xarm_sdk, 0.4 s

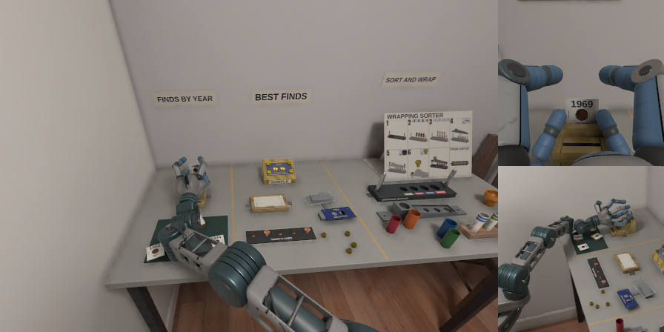R 555 717 933, 83 53 15, 47 -54 -69, 65, tips 0 -43 157, 42 0 157, 0 42 157, -41 0 157. Base. Camera 20 204 1398, 75 38 -55, 45 -89 0
arm.set_servo_cartesian([555.3, 717.4, 932.7, -77.5, -44.7, -66.2])
arm.set_gripper_position(345)
arm.move_thumb(0.0, -42.5, 157.5)
arm.move_index(42.3, 0.0, 157.4)
arm.move_middle(0.0, 41.6, 157.0)
arm.move_ring(-41.3, 0.0, 157.2)
base.move(0.0, 0.0, 0.0)

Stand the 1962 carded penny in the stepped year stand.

arm.set_servo_cartesian([498.8, 699.2, 930.1, -91.8, -46.3, -52.8])
arm.set_gripper_position(362)
arm.move_thumb(0.0, -44.0, 157.4)
arm.move_index(43.9, 0.0, 157.4)
arm.move_middle(0.0, 43.8, 157.5)
arm.move_ring(-43.9, 0.0, 157.7)
